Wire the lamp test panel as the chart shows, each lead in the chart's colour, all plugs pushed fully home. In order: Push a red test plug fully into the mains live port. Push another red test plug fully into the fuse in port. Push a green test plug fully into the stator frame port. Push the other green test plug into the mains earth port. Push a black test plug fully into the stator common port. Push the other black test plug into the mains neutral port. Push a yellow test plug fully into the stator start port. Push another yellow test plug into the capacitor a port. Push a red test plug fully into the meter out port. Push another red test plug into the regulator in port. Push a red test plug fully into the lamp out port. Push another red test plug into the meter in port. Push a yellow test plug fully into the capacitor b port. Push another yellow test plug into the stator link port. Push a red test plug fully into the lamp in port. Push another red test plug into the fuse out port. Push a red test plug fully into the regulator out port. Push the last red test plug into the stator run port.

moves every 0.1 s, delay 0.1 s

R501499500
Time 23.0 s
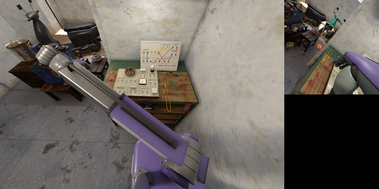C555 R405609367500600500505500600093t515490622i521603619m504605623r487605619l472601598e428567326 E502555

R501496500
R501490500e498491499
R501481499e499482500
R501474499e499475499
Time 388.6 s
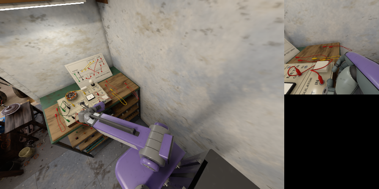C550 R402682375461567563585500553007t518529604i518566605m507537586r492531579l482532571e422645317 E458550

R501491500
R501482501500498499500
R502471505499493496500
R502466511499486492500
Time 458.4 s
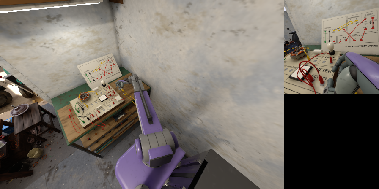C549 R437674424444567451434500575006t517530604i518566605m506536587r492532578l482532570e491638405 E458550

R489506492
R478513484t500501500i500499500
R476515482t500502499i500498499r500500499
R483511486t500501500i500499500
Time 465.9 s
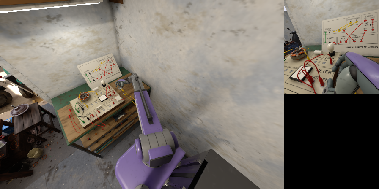C549 R438671424445568452433499574007t518529604i518566605m506536587r492531578l482532571e491637405 E458550

R505503508520486499500
R505506508523485498500
R505507507525484498500
R505506506526483498500
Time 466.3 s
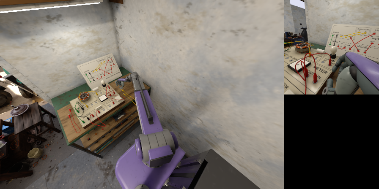C549 R440673428454579461422484560007t518529604i518566605m506536587r492531578l482532571e491635409 E458550

R504506506525483499500
R504505505525483499500
R504505505525484499500
R504505505525483498500
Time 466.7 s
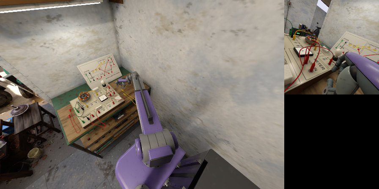C549 R442676431463592484409468528007t518529604i518566605m506536587r492531578l482532571e491636411 E458550

R504505505525483498500
R504505504525483499500
R504505504525483499500
R504505505525483499500
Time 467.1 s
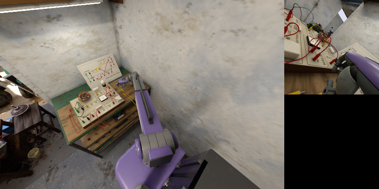C549 R443679434466593509406466494007t518529604i518566605m506536587r492531578l482532571e491636411 E458550

R504505505525483499500
R504506505525483499500
R504507505525483499500
R504508504525484499500
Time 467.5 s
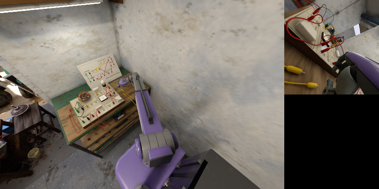C549 R445681437462587532411476461007t518529604i518566605m506536587r492531578l482532571e492638411 E458550

R503509503523485499500
R502510501519487499500
R501511500513491499500
R501510499508495499500
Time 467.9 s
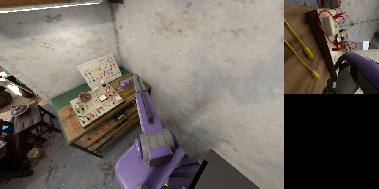C549 R445685439455575548421492439007t518529604i518566605m506536587r492531578l482532571e493641410 E458550

R501506499
hold
hold
R500499500
hold
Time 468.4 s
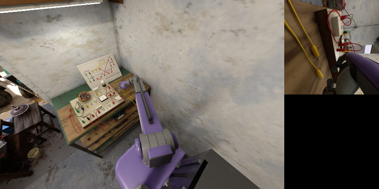C549 R445687439454573551422495437007t518529604i518566605m506536587r492531578l482532571e493644409 E458550

hold
R501505499500499500500
R501512499
R501517499
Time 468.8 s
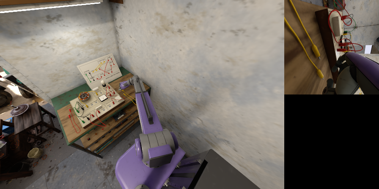C549 R445688439454573550423495436007t518529604i518566605m506536587r492531578l482532571e493644410 E458550

R500517499
R500514499
R500511500
R501507500
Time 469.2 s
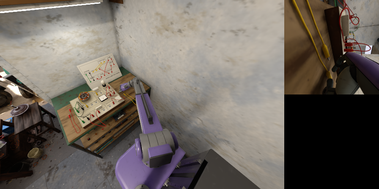C549 R445695439454573550423495436007t518529604i518566605m506536587r492531578l482532571e493650410 E458550

R501506500
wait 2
Rt501503501i500496500
Rt501504501i500495499
hold
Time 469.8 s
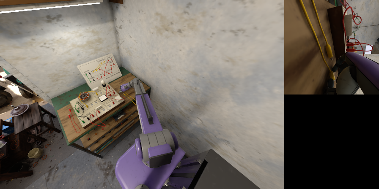C549 R445696439454573550423495436006t516530603i518566605m506536587r492531578l482532571e493652410 E458550

Rt501503500i501495498
Rt501503500i501495499
Ri501495499
hold
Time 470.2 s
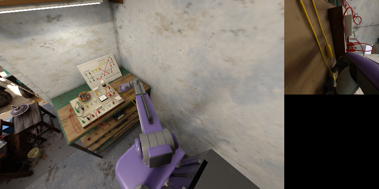C549 R445696439454573550423495436001t516533604i518563605m506536586r492531578l482532571e493652410 E458550

R500502500t502502500i501495499
Rt501503500
Ri501495499
Rt501503500i501495499
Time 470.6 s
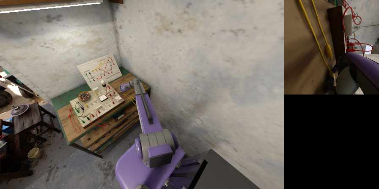C549 R445696439454573550423495436000t517536604i518561605m506536586r492531578l482532571e493652410 E458550

Rt501499500i500499499
Rt501504497i501493496m500499498r500499498l501500498
Rt502510493i503488492m500498496r500499496l501499496
Rt503514492i504484490m500498496l502499496
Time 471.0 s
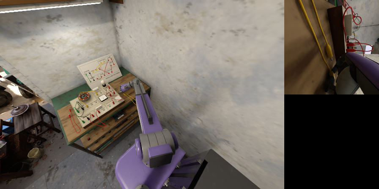C549 R445697439454573550423495436000t517537603i519560604m506536585r492531577l482532569e493652410 E458550

Rm500498496r500499496l502499496
Rt502514492i502486492m500498496r500499496l502500496
Rm500499496r500499496l501499496
Rm501499496r500499496l501499496
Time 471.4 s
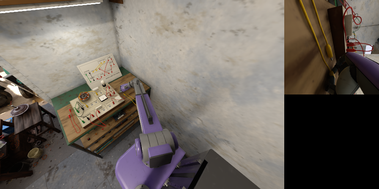C549 R445697439454573550423495436000t517538603i519559603m506533580r492530573l484531564e493652410 E458550

Rm501499496r500499496l500499496
Rm500499496r500499496
R500501500t503513492m500499496r500499496
R500497500t503512492i503487492m500500496r500499496l500501499
R500492500m500500497r500500496
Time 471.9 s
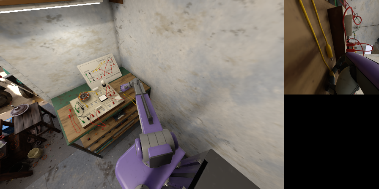C549 R445696439454573550423495436000t517538603i519559603m507532574r492528568l483530559e493652410 E458550

R500482500499501501500t501510494i502490494m500500497l500501499
R500473500497503500500t500506496i501494497m500500497r500500497l500501499
R499463499491510500500t500504497i501496498
R497457498485517500500r499501498
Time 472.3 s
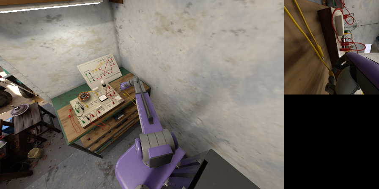C549 R445689439455575549421493439000t517538603i519559603m507532570r492528565l483531557e493647410 E458550

R497457498482521501500l501500500
R497459499481522501500
R497463499481522502500t501506497i501494497
R496466498481523503500t501507496i501493496
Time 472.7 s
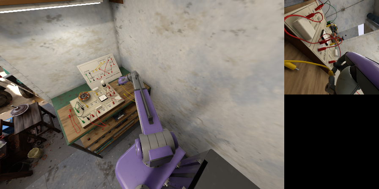C549 R444672438468586540407481467000t517537603i519559604m507532570r492529564l483531556e491632407 E458550

R494469497481523504500t501508495i501492495r500500499
R491471495481523504500t501510494i502491495
R487473494481523504500t501511493i502490494m500501500
R484477492481523505500i502489494
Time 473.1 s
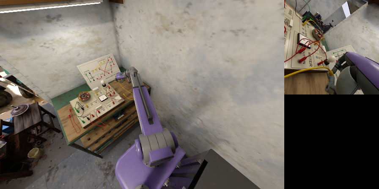C549 R442661437474593525404472505000t517538603i519558603m507532569r492529564l483531556e488621403 E458550

R481482491482524506500t502513493
R479485490482524506500
R478489489482523507500
R477492488483523507500
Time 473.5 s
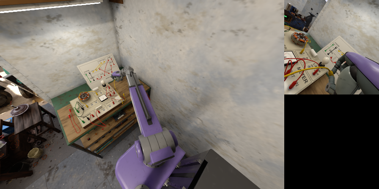C549 R434654433472596509414471542000t517538604i519558604m507533570r492529564l483531556e482614397 E458550

R476495488483524508500
R475497488483523508500
R474499487483523509500
R474501487484524510500
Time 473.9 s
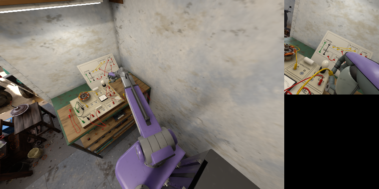C549 R425652428464593497433476570000t517538604i519558604m507533570r492529564l483531556e473613390 E458550

R474502486484524510500
R474504486485524510500
R473507486485524511500
R473511487485524511500
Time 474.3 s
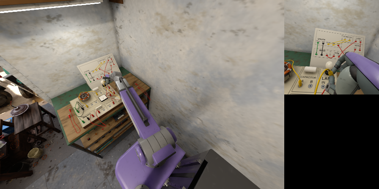C549 R412654422448585491467489594000t517538604i519558604m507533570r492529564l483531556e464615381 E458550

R477519488485524512500
R482528490486523512500
R488534493488522511500
R493536496490519510500t501511493i502490495
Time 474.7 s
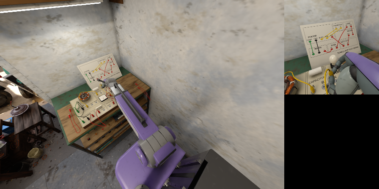C549 R402662418433574495499506600000t517538604i519558604m507533570r492529564l483531556e454622373 E458550

R497531498493513507500t501512492i502489494
R500524499496507504500t502513493i502487492
R501513499498503501500t502509495i502491494
Rt501506497i501494496
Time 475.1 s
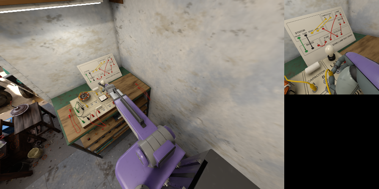C549 R401673418426567500514515598000t517538604i519558604m507533570r492529564l483531556e451633370 E458550

hold
R501499500
hold
hold
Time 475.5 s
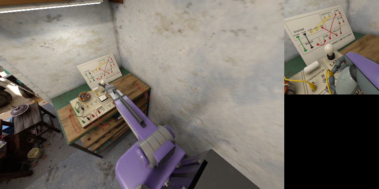C549 R401674418426568500514516598000t517538604i519558604m507533570r492529564l483531556e451634370 E458550

hold
R501499501
hold
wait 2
R494501501
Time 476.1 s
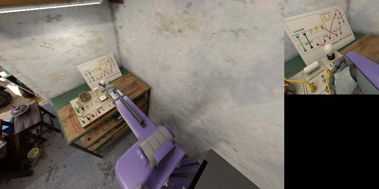C549 R401674418426568500514516598000t517538604i519558604m507533570r492529564l483531556e451634370 E458550

R486503503501500501500
R481505505
R482507505501501500500
R486508504
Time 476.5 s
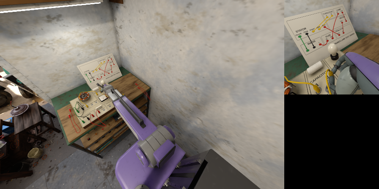C549 R396675419426567501514515598000t517538604i519558604m507533570r492529564l483531556e447636371 E458550

R491507502501500500500
R496506501
R499505500
R501503500
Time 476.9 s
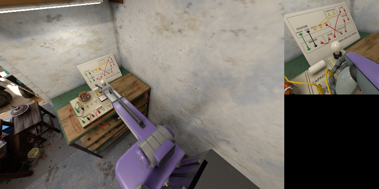C549 R391679420426567501515514598000t517538604i519558604m507533570r492529564l483531556e442639373 E458550

R501502500
R501502500
hold
R501501499
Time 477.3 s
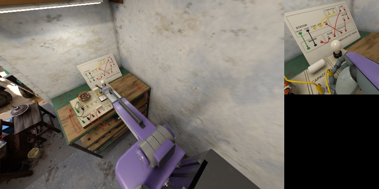C549 R391680420426567502515514598000t517538604i519558604m507533570r492529564l483531556e442640373 E458550

hold
R501500500
hold
hold
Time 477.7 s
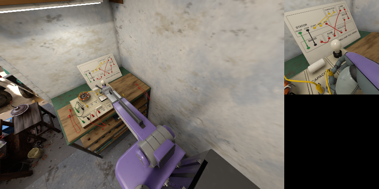C549 R391681420426567502515514598000t517538604i519558604m507533570r492529564l483531556e442640373 E458550

hold
R501501500t501507496i501492496
hold
R501501500t502508496
R501501500
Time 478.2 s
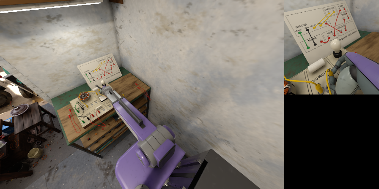C549 R391681420426567501515514598000t517537604i519558604m507533570r492529564l483531556e442641373 E458550

hold
Rt501508496
R500500500
R500501500
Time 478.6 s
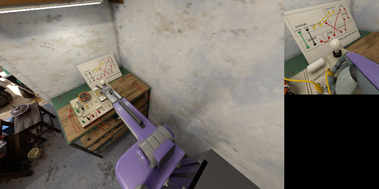C549 R392682421426567502515514598000t517537604i519558604m507533570r492529564l483531556e442641373 E458550

Rt501509495i502492495
R501501500t501511494i502490494
Rt501512493i502489493
R501501500t502514492i503488492
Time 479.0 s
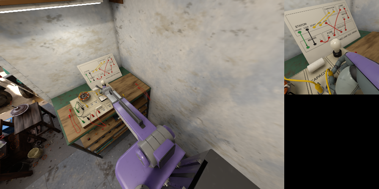C549 R391682421426567502515514598000t517537604i519558604m507533570r492529564l483531556e442641373 E458550

Rt502515491i502486491
R500501500t502517490i501485490
Ri503486490
R500502500t502517489
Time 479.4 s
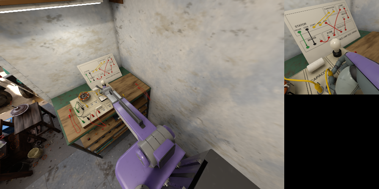C549 R391682421426567502515514598000t518537604i519557603m507533570r492529564l483531556e442642373 E458550

hold
hold
R500502500
hold
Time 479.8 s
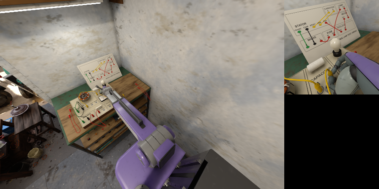C549 R391682421426567502515514598000t518537604i520557603m507533570r492529564l483531556e442642373 E458550

R500502500
hold
R501501500
hold
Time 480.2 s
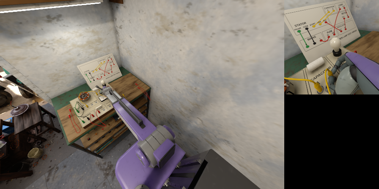C549 R391683420426568502515514598000t518537604i520557603m507533570r492529564l483531556e442642373 E458550

hold
R500500500
hold
hold
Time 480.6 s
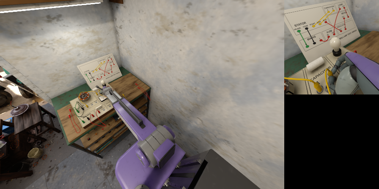C549 R392683420426568502515514598000t518537604i520557603m507533570r492529564l483531556e442642373 E458550

hold
Rl500500501
Rt501512493i501490494m500500504r500500503l501500503
Rt500502497i500500499m499501511r500499506l501499507
Rt500495501i497506501m499503511r499501509l500500510
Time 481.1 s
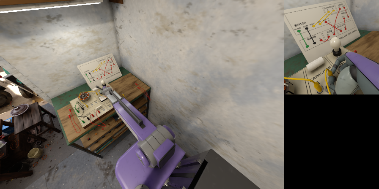C549 R392683420426568502515514598000t518537604i523557603m507533572r492529566l483531558e442642373 E458550

Rt499494500i495508501m499504512l499502511
Rt500493501i497507501r499501504
Ri499503501m500501503r500501503
Rt500499500m500500502r500501503l500501503
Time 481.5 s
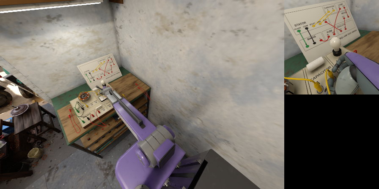C549 R391683420426568502515514598005t517531604i518565605m506536586r491530575l482532568e442642373 E458550

Rt500501500i500499500r500501502l500501504
Rr500501502
Rr500501501l500501503
Rl500502503
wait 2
R500496501503499496500r500500498
R500493501506499491500
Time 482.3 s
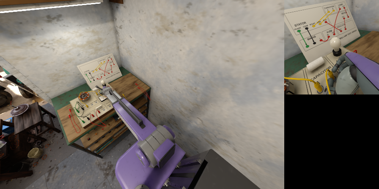C549 R391683420426568502515514598004t517531604i518565605m506536587r491532580l482533571e442642373 E458550

R499491501508499488500l500499500
R499491500508499488500l500499499
R499493500r500499499
R500496500502500497500
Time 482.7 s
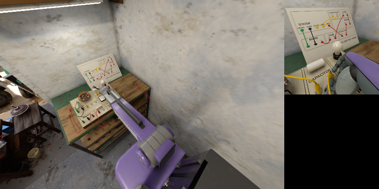C549 R391681421437577507515502599004t517531604i518565605m506536587r491532578l481532571e438639371 E458550

R501499500
Rt500502500i500498500
Rt500505500i501495500
hold
